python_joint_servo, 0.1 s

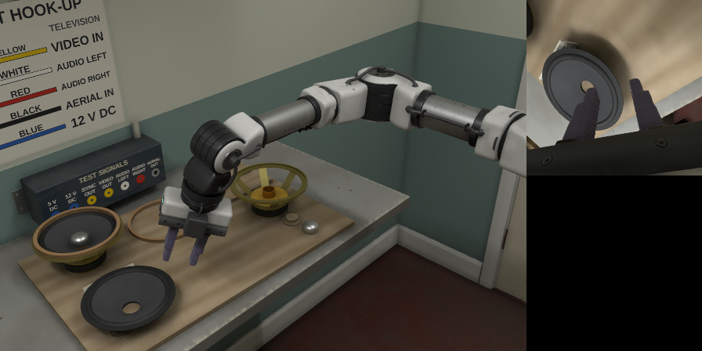R joints -7 94 -88 94 -103 78 128, 611 503 98, 23 29 -93, -40 -85 -36, 36. Torso joints 627. Base. Camera -94 767 667, 74 -46 -49, -55 -84 -4
arm.servo_j([-0.122, 1.636, -1.536, 1.632, -1.789, 1.357, 2.237])
arm.gripper.move(0.036)
torso.move(0.627)
base.move(0.000, 0.000, 0.000)

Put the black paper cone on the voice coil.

arm.servo_j([-0.198, 1.605, -1.547, 1.576, -1.823, 1.331, 2.354])
